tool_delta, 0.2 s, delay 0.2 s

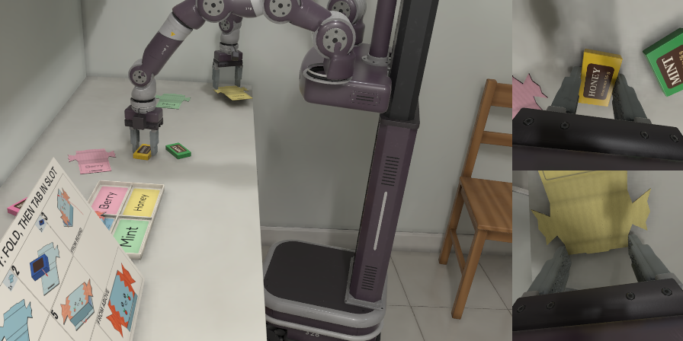R -64 673 1981, -1 100 0, -88 -1 -47, 79. L -269 696 1436, 1 100 0, 98 -1 -18, 43. Base. Camera 712, 3 46 89, 100 -7 0

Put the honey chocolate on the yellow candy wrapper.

R557538474500500469489 L500500501500500500497 B500500500
